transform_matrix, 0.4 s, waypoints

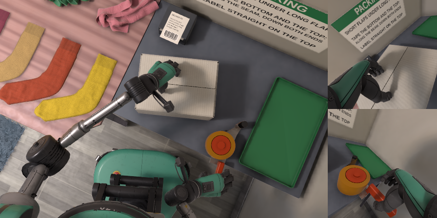R 181 -317 83, 19 -25 -95, 13 -95 28, 61, tips 15 9 124, 21 85 125, 4 84 125, -12 85 122, -28 87 109. L 492 -124 150, -4 -11 -99, -84 54 -2, 61, tips 16 -9 125, 21 -84 126, 4 -85 125, -12 -85 122, -27 -84 111. Base. Camera 269 -131 1199, 12 2 -99, 8 -100 -1
right matrix: 0.972 0.133 0.194 0.181 0.180 -0.951 -0.251 -0.317 0.151 0.279 -0.948 0.083; gripper: 0.061; thumb: 0.015 0.009 0.124; index: 0.021 0.085 0.125; middle: 0.004 0.084 0.125; ring: -0.012 0.085 0.122; little: -0.028 0.087 0.109
left matrix: -0.542 -0.839 -0.040 0.492 -0.833 0.543 -0.107 -0.124 0.111 -0.025 -0.994 0.150; gripper: 0.061; thumb: 0.016 -0.009 0.125; index: 0.021 -0.084 0.126; middle: 0.004 -0.085 0.125; ring: -0.012 -0.085 0.122; little: -0.027 -0.084 0.111
base: 0.000 0.000 0.000

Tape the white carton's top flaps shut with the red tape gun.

right matrix: 0.997 0.013 0.073 0.163 0.030 -0.973 -0.229 -0.336 0.068 0.230 -0.971 0.074; middle: 0.004 0.085 0.125; ring: -0.012 0.084 0.122; little: -0.028 0.086 0.109
left matrix: -0.544 -0.838 -0.032 0.492 -0.832 0.544 -0.110 -0.123 0.110 -0.033 -0.993 0.144; gripper: 0.060; thumb: 0.012 -0.011 0.125; index: 0.021 -0.085 0.126; middle: 0.005 -0.087 0.126; little: -0.027 -0.087 0.109
